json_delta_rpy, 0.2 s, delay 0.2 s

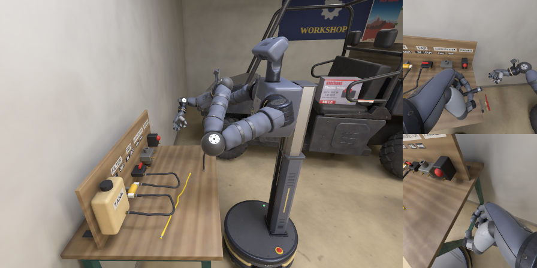R 566 -233 75, -47 60 -64, 88 24 -42, 10, tips 17 29 107, 17 65 108, 7 44 74, -10 40 66, -21 39 60. L 405 -12 316, 1 -69 -73, -98 -16 14, 0, tips 18 -36 107, 19 -54 109, 7 -45 63, -10 -43 56, -22 -42 51. Base. Camera 375 1025 655, 4 -90 -44, -100 -3 -2

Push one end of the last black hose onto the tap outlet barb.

{"left": {"position": {"x": 16.3, "y": 41.5, "z": 14.5}, "rotation": {"roll": -3.2, "pitch": 6.2, "yaw": 9.8}}}
